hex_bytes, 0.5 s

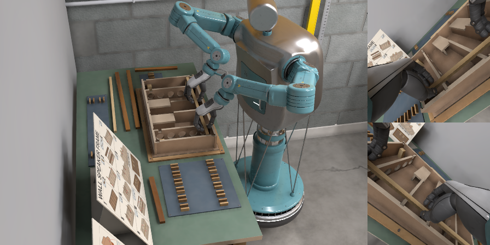R 58 1118 1621, 1 100 -2, -98 0 -18, 16, tips 15 31 124, 22 62 125, 4 62 125. L 94 1117 1432, 4 100 1, 98 -4 18, 16, tips 15 -31 124, 21 -62 125, 4 -62 125. Base. Camera 1197, 0 61 79, 100 -1 0

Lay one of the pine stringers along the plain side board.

8087E17B980A7CA800E6B7FD8428028017C18007FF7C87FF80180C7C38877FC801EF08027D380D80185980280084E801800800800
